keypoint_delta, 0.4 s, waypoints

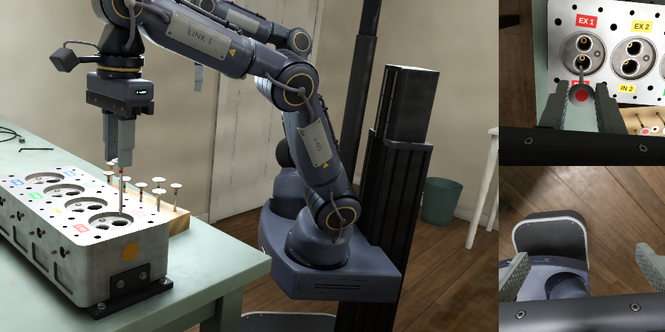R -137 164 1347, 0 100 0, -9 0 100, 110. L -182 201 660, 0 100 0, -73 0 68, 27. Base. Camera 419, 3 29 96, 100 -10 0

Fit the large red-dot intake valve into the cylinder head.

R500500500500500500500500500 L499541501520500482481501518 B500500500
